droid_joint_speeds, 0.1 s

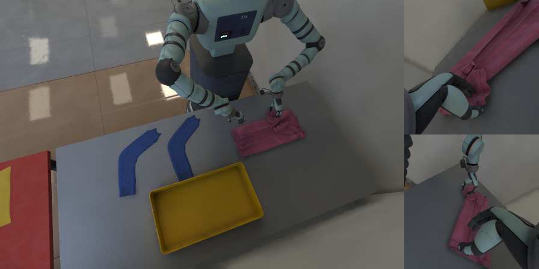R joints 91 49 -115 106 91 -14 1, 420 -71 103, 0 0 -100, 26 97 0, 37, tips 13 15 104, 18 64 105, 3 65 105. L joints 36 55 -71 116 33 -84 115, 399 208 14, 1 0 -100, -99 -14 -1, 29, tips 13 -20 104, 18 -61 105, 4 -62 105. Torso joints 314. Base. Camera 790 -418 998, -36 16 -92, 31 95 4

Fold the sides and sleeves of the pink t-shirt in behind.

[0.00, 0.00, 0.00, 0.00, -0.01, 0.00, 0.01, 0.54, 0.000, 0.000, 0.000, 0.000, 0.000, 0.000, 0.000, 0.000, 0.000, 0.01, 0.00, 0.01, 0.00, 0.01, 0.00, -0.01, 0.77, 0.007, -0.092, -0.028, -0.005, 0.056, -0.011, 0.000, 0.042, -0.011, 0.000, 0.000, 0.000, 0.00]
